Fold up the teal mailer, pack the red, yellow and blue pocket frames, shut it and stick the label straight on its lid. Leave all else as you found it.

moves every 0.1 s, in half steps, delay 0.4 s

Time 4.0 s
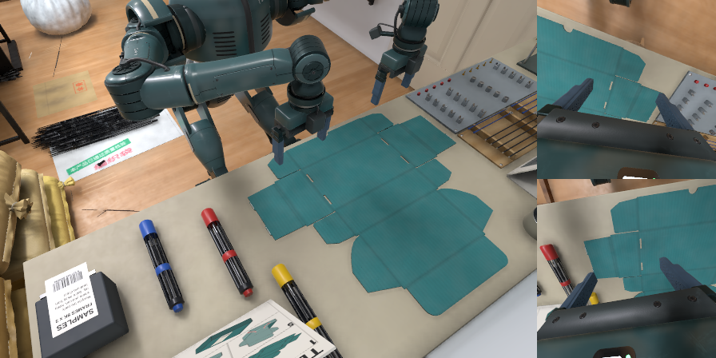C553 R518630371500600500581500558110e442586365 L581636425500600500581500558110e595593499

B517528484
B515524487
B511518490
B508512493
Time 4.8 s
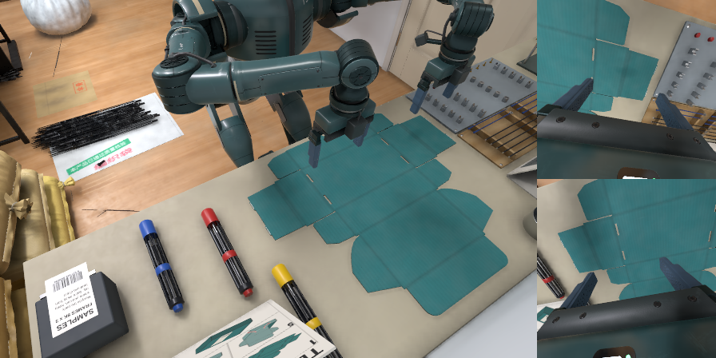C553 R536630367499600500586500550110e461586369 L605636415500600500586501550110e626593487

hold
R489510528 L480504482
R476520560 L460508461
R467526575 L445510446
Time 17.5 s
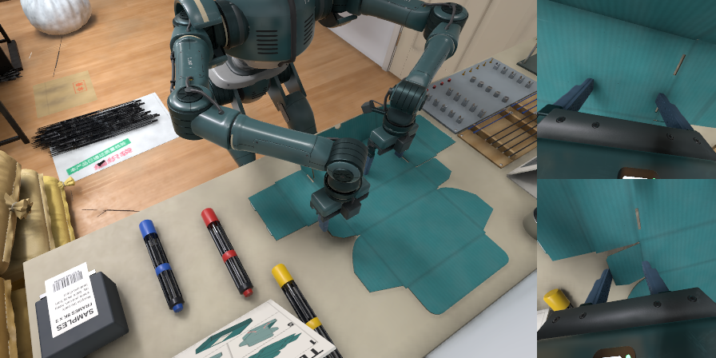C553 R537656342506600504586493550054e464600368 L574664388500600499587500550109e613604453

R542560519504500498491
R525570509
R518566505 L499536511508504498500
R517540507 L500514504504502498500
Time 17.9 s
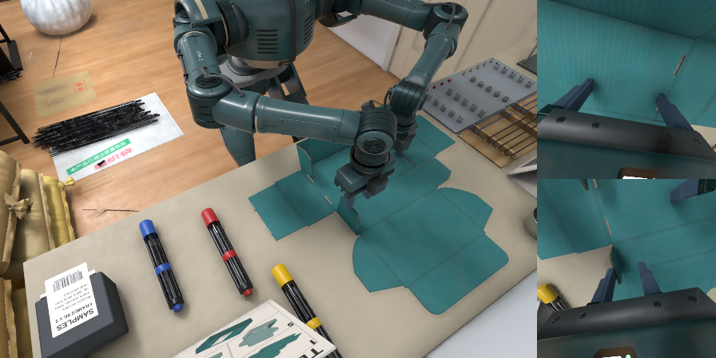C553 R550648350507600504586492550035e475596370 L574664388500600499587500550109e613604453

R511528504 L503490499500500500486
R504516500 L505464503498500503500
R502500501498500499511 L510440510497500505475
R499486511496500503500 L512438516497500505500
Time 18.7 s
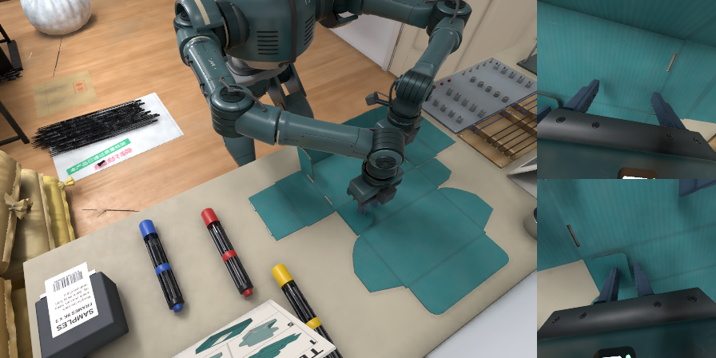C553 R558663354508600505586491550029e481604372 L575657389498600498586503550087e615601455

R481494549500500504524 L509480562494500510477
R476502551 L509482565493500512500e530500577
R478506552500500500523 L509482565493500512477e527498582
R477510549 L509480565493500512500
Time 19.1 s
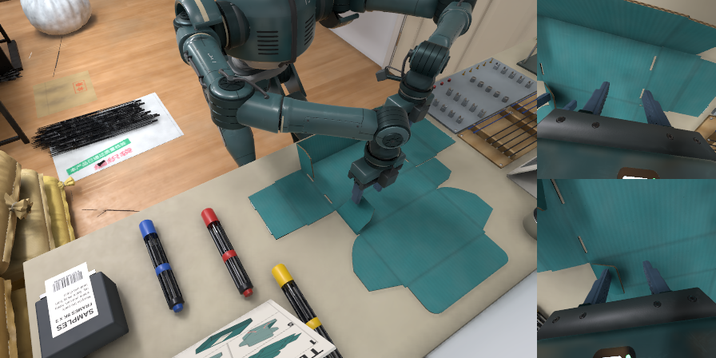C553 R557657361501600501586498551061e482598372 L577646397491599494586511550054e620598465

R479516546502500501516 L509482565496500511478
R488532534 L510490572496500511500
R495544520 L507502577494500510500
R499542511 L500524578
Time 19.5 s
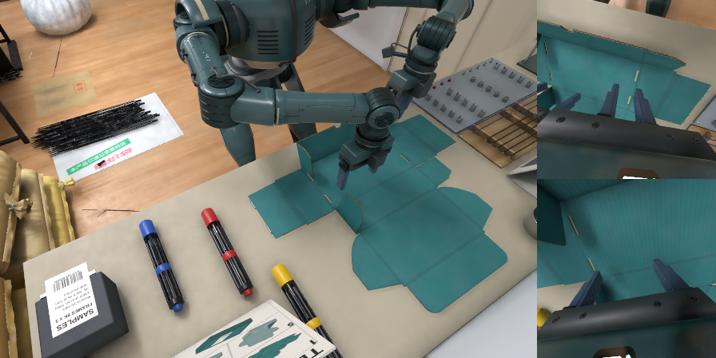C553 R552656372500600500586500550093e477596371 L579641411482598488585521549022e627598482

R498532503 L496540569
R495530502502500501500 L495530541
R491534504503500504500 L498510512502500501500
R491536504 L501504498
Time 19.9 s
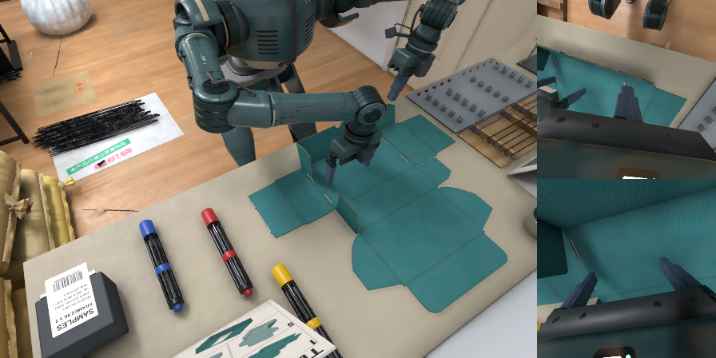C553 R549662379500600500586500550109e474599370 L581639427474595484582531548000e630600502

hold
hold
hold
hold
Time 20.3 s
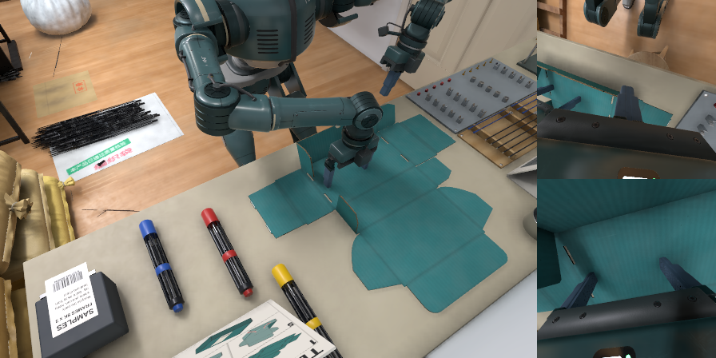C553 R549665380500600500586500550109e475601370 L580645437474595483582531548000e629602512

hold
L502500497
L503500495
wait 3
L498536487
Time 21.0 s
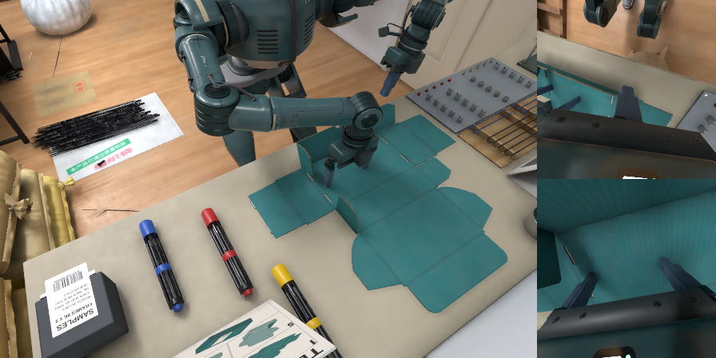C553 R549665380500600500586500550109e475601370 L580645436474595484582531548000e629602512

L497570477
L498578476500502500500
L504570477
L527540472e500508484
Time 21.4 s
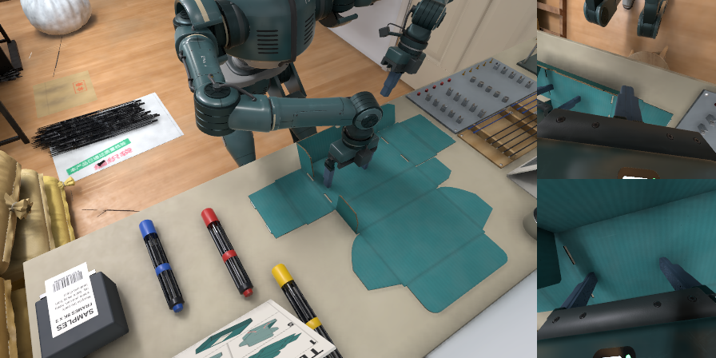C553 R549665380500600500586500550109e475601370 L581646436474595483582531548000e629602512

L549510461e502494485
L545490452
L529482448
L509482443
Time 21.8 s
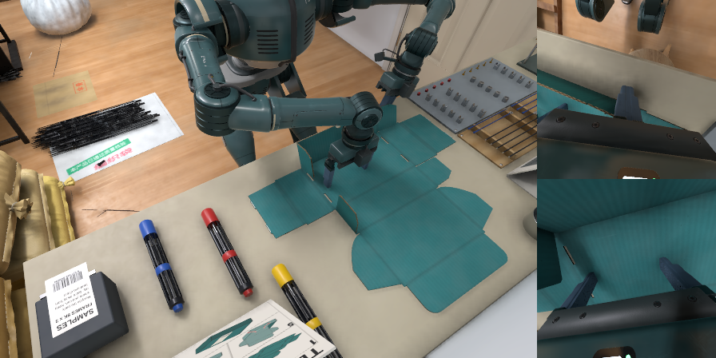C553 R549665380500600500586500550109e475601370 L581661431473595484583531547000e629607507

L492486441
L476492445
L465498453
L458504465
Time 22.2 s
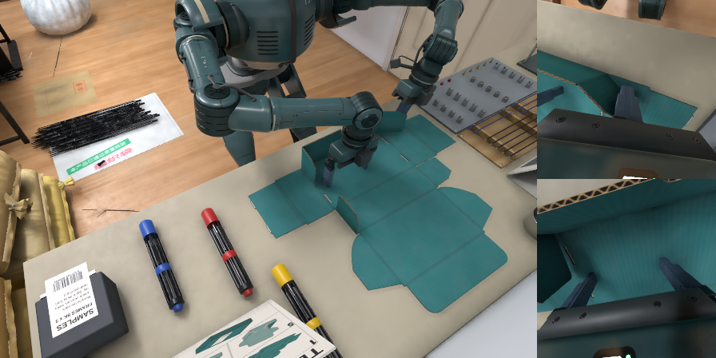C553 R549665380500600500586500550109e474601370 L589659420473595484582531547000e630606501

L456508475
L454512488
L454516497
L460516505
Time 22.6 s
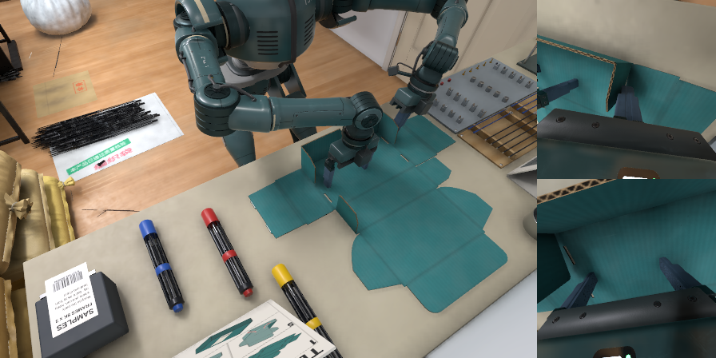C553 R549665380500600500586500550109e474601370 L583657410474595484583531547000e629606488

L469514510
L478510511
L488508505
L497504501
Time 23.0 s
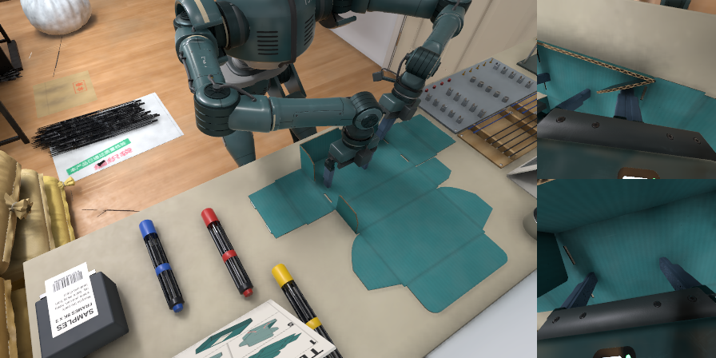C553 R549665380500600500586500550109e474601370 L573659408474595484583531547000e627607481

L506498494
L527484476505500496500
L545466461508500491510
L551446462507500488508e492462473
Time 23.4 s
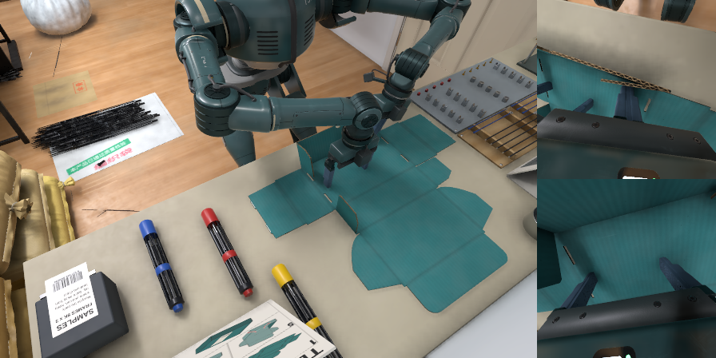C553 R549665380500600500586500550109e474601370 L569661410474595483582531547000e627608480

L555432471508500486514e493454480
L562432475508500486500
L570446470507500488524
L576476463505500491500
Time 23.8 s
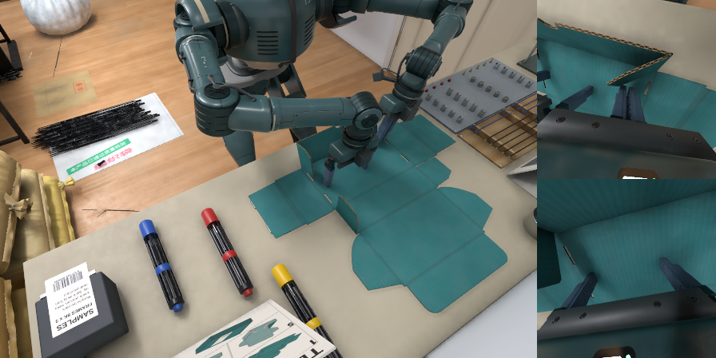C553 R549665380500600500586500550109e474601370 L576655404478597487584526548008e626606477

L580506456504500493520
L582526452504500493500
L578538455503500495510
L560556463502500497500
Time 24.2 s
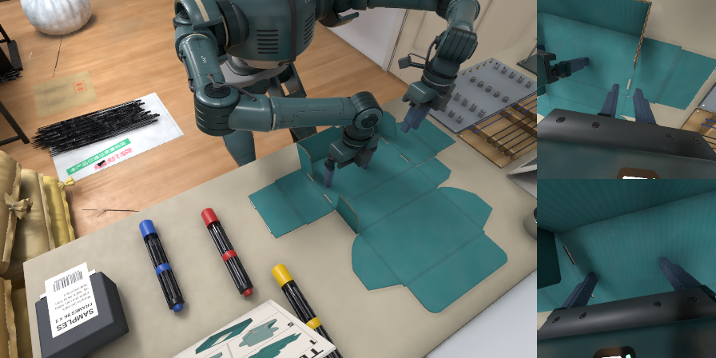C553 R549665380500600500586500550109e475601370 L590642398487599491586516549031e624597473

L543572473
L526574482
L513560489501498498500
L506534494
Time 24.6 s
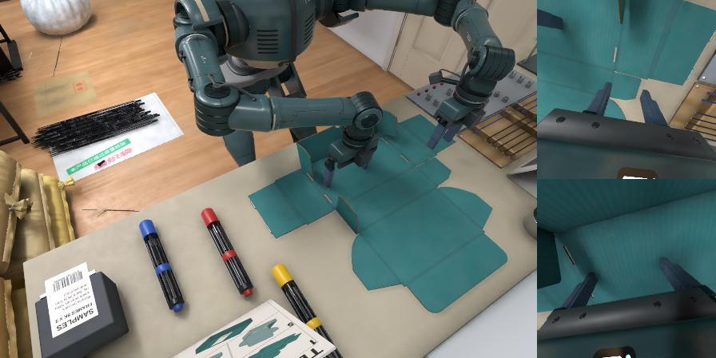C553 R549665380500600500586500550109e475601370 L607647389490599494586511549051e622599467

hold
hold
hold
hold
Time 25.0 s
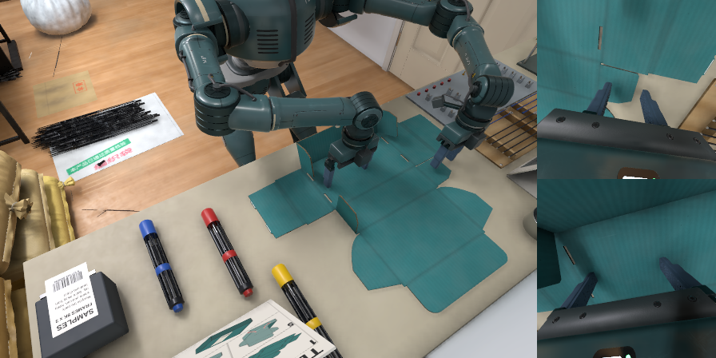C553 R549665380500600500586500550109e475601370 L612661386491599495586510550051e620605463

hold
L501504498
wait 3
L497514496
L492522493
L482518487
L473508483
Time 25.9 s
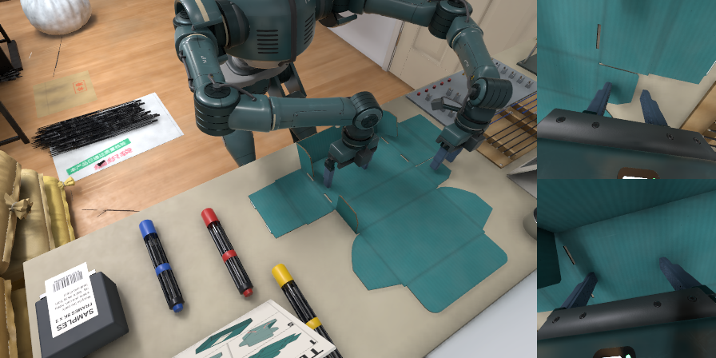C553 R549665380500600500586500550109e475601370 L612661385492600494586510550051e620605463

L477506484499502502500
R491536504
L486502492
L486496492
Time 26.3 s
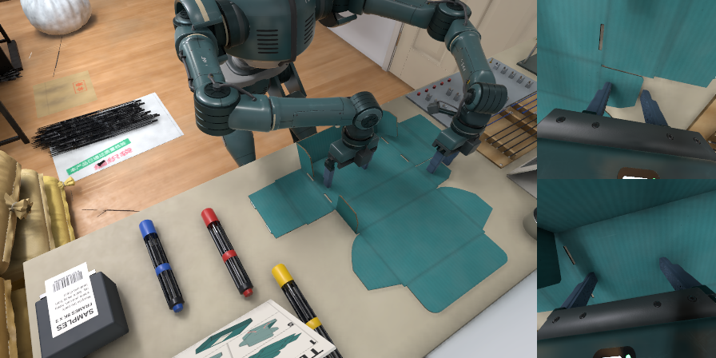C553 R549665380500600500586500550109e475601370 L610664384492600495586509550052e619606462

L484482491
L481470489
L474462485
L463458479
L449460471
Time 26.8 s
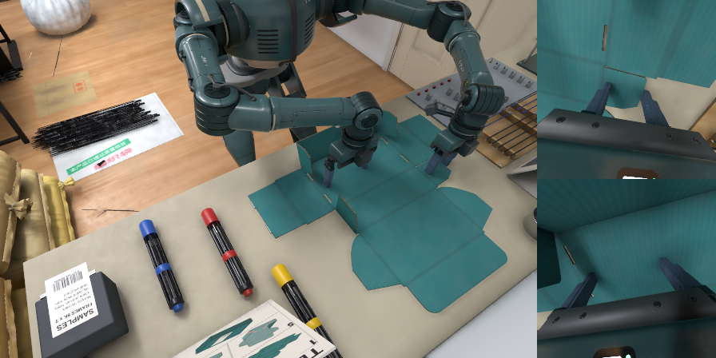C553 R549665380500600500586500550109e474601370 L609663384493600495586508550053e618606461

L437468465499500506490e477478468
Re506514501 L431490459499502506500
L431516459499502506483
L445544467
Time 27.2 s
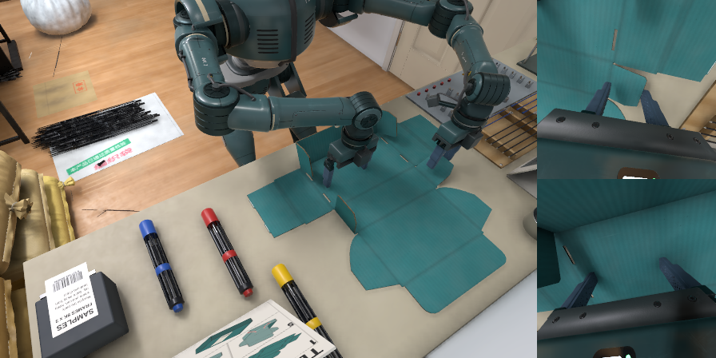C553 R548665380500600500587500550109e474601370 L606655382494600495586508550054e618602459

L461562476500500504491
L478572486
L488572489
L486542488
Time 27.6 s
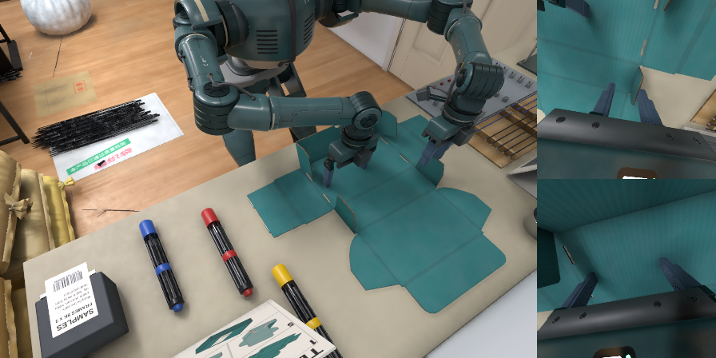C553 R548665380500600500587500550109e474601370 L594646375493600495586508550035e611597451

L491530492
hold
L501502498
L514484499501500498500
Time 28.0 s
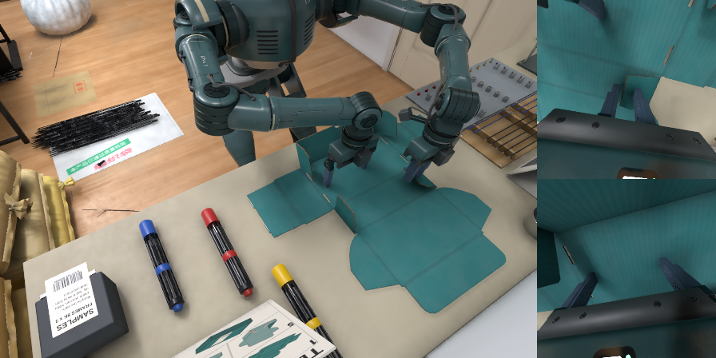C553 R548665380500600500587500550109e474601370 L587658371492600495586510550026e608603447

L530468501503500495496
L548470504504500493500
L562484512506500494487
L566502514507500492500
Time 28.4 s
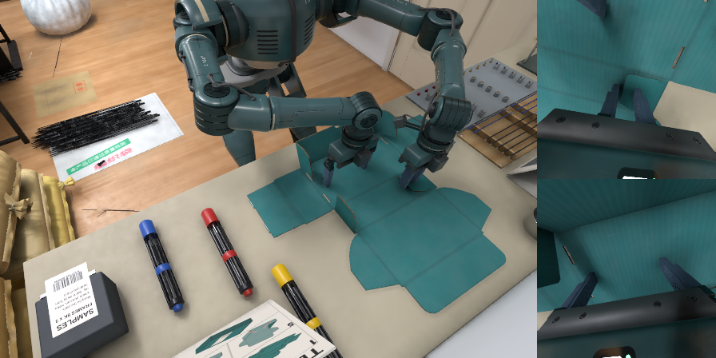C553 R548665380500600500587500550109e474601370 L586661371492599495586510550026e607604446

L564522513505498491492
L541532505503498495495
L513518501501500498494
hold
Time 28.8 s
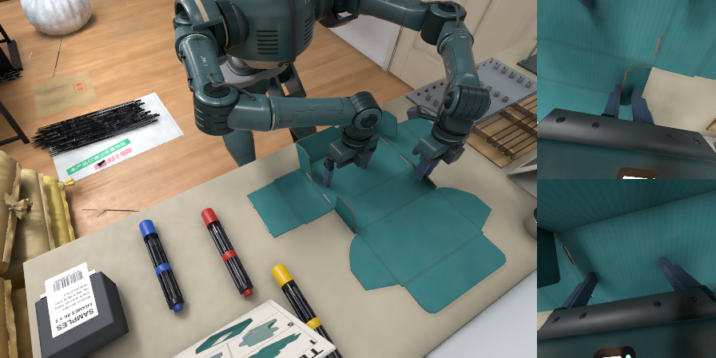C553 R548665380500600500587500550109e474601370 L594654372495600497587505549016e608600448

hold
L503500502501500498500
L497490505501502498504
L492482514
